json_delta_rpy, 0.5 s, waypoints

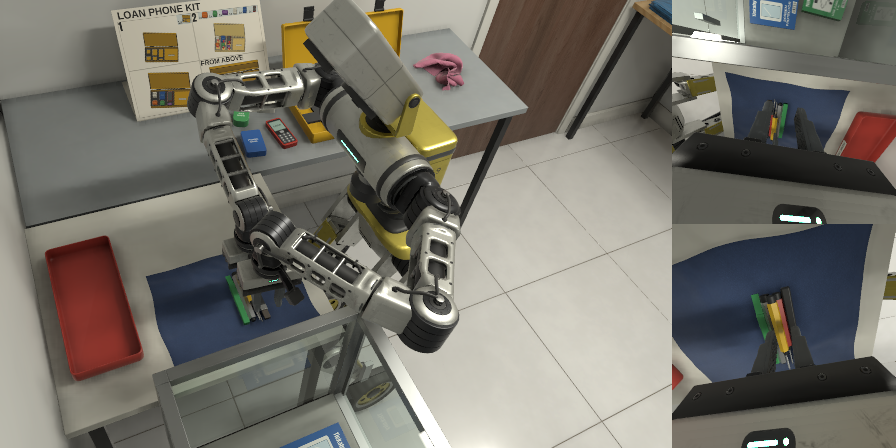R 370 58 64, 0 0 -100, -100 7 0, 21. L 402 208 185, 0 1 -100, 99 -17 0, 32. Base. Camera 698 745 1152, -41 -51 -76, -86 49 13

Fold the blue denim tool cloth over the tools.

{"right": {"position": {"x": -78.5, "y": -76.4, "z": 1.6}, "rotation": {"roll": 0.0, "pitch": 0.2, "yaw": 4.0}}, "left": {"position": {"x": -63.5, "y": -26.4, "z": -93.1}, "rotation": {"roll": -0.3, "pitch": 0.0, "yaw": 0.0}}}
